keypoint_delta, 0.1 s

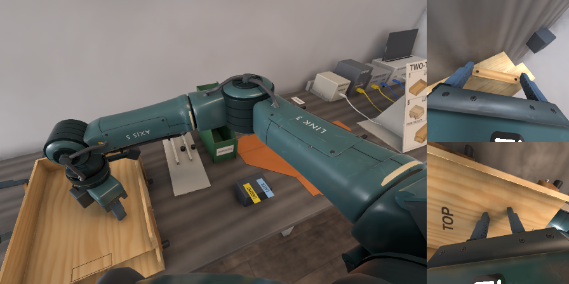R -233 426 242, 0 100 0, 81 0 -59, 40. L -464 442 264, 35 58 74, -30 -67 67, 100. Base. Head -23 42. Camera 498, 0 67 75, 100 0 0

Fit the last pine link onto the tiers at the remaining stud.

R500507500504500497496500503 L503500501503507494498494506 B500500500
